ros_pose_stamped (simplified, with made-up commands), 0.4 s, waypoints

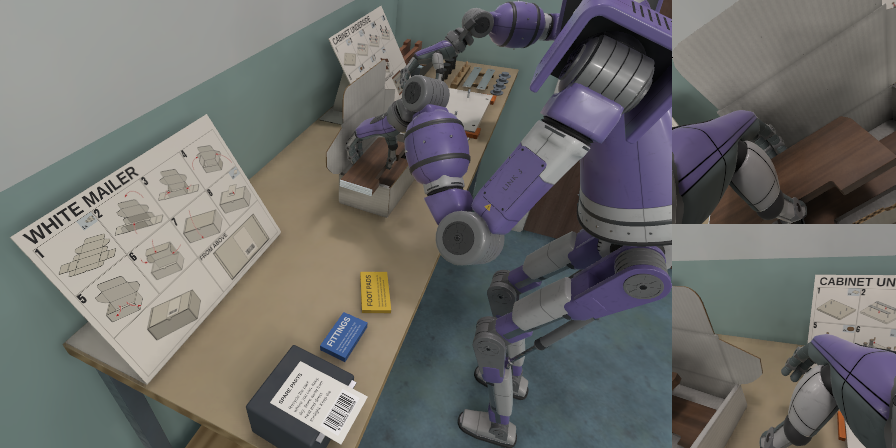R 448 -243 971, 0 57 -82, 100 -1 0, 73, tips 15 3 124, 21 91 125, 4 91 125, -13 91 122. L 449 93 921, 4 -7 -100, -100 4 -4, 58, tips 16 -9 125, 21 -82 125, 4 -83 125, -12 -82 122. Base. Camera 139 931 1455, 34 -70 -63, -90 -43 -1
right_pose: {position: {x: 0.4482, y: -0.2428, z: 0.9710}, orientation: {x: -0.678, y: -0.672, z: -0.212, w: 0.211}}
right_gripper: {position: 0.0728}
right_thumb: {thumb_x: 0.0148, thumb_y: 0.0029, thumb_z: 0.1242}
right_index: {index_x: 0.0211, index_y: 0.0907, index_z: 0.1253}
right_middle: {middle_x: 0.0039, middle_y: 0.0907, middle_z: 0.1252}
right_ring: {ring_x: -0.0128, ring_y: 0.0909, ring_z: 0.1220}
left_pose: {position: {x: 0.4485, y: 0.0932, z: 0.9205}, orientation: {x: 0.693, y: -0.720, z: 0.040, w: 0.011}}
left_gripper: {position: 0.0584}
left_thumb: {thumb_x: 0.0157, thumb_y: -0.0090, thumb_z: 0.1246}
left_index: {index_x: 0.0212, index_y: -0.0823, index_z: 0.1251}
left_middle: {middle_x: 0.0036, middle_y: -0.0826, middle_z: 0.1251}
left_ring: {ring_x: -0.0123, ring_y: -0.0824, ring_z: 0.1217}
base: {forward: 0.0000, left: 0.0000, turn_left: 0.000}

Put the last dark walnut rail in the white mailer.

right_pose: {position: {x: 0.4481, y: -0.2428, z: 0.9711}, orientation: {x: -0.678, y: -0.671, z: -0.213, w: 0.211}}
right_gripper: {position: 0.0726}
right_thumb: {thumb_x: 0.0148, thumb_y: 0.0030, thumb_z: 0.1242}
right_index: {index_x: 0.0211, index_y: 0.0911, index_z: 0.1254}
right_ring: {ring_x: -0.0128, ring_y: 0.0910, ring_z: 0.1220}
left_pose: {position: {x: 0.4452, y: 0.0080, z: 0.9060}, orientation: {x: 0.691, y: -0.722, z: 0.025, w: 0.025}}
left_gripper: {position: 0.0438}
left_thumb: {thumb_x: 0.0164, thumb_y: -0.0361, thumb_z: 0.1204}
left_index: {index_x: 0.0210, index_y: -0.0669, index_z: 0.1231}
left_middle: {middle_x: 0.0037, middle_y: -0.0749, middle_z: 0.1239}
left_ring: {ring_x: -0.0119, ring_y: -0.0781, ring_z: 0.1214}
